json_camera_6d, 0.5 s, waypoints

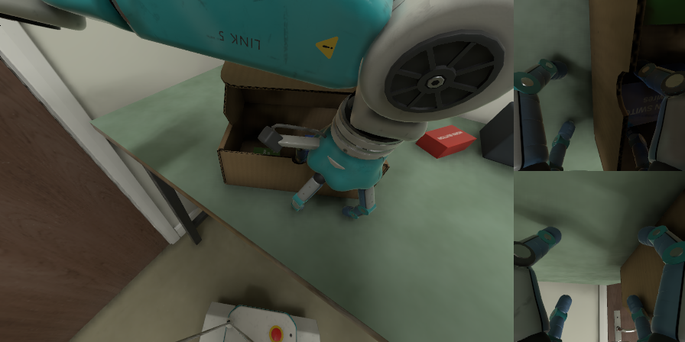R 111 -136 412, -66 45 60, -60 16 -78, 99, tips 0 -56 123, 57 0 123, 0 56 123, -56 0 123. L 105 22 296, 3 45 89, -60 -70 38, 88, tips 0 52 123, 49 0 123, 0 -50 123, -50 0 123. Base. Head 8 48. Camera 1060, 0 -67 -74
{"right": {"position": [0.111, -0.136, 0.412], "rotation": [0.450, 0.878, -0.163, -0.602, 0.164, -0.781], "gripper": 0.099, "thumb": [0.000, -0.056, 0.123], "index": [0.057, 0.000, 0.123], "middle": [0.000, 0.056, 0.123], "ring": [-0.056, 0.000, 0.123]}, "left": {"position": [0.105, 0.022, 0.296], "rotation": [-0.798, 0.548, -0.251, -0.602, -0.705, 0.376], "gripper": 0.088, "thumb": [0.000, 0.052, 0.123], "index": [0.049, 0.000, 0.123], "middle": [0.000, -0.050, 0.123], "ring": [-0.050, 0.000, 0.123]}, "base": [0.000, 0.000, 0.000], "head": [0.140, 0.837]}

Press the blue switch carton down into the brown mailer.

{"right": {"position": [0.111, -0.136, 0.412], "rotation": [0.450, 0.878, -0.162, -0.602, 0.165, -0.781], "gripper": 0.101, "thumb": [0.000, -0.056, 0.123], "index": [0.057, 0.000, 0.123], "middle": [0.000, 0.057, 0.123], "ring": [-0.057, 0.000, 0.123]}, "left": {"position": [0.105, 0.022, 0.296], "rotation": [-0.798, 0.547, -0.253, -0.602, -0.702, 0.380], "gripper": 0.063, "thumb": [0.000, 0.041, 0.123], "index": [0.034, 0.000, 0.122], "middle": [0.000, -0.034, 0.122], "ring": [-0.035, 0.000, 0.123]}, "base": [0.000, 0.000, 0.000], "head": [0.141, 0.836]}
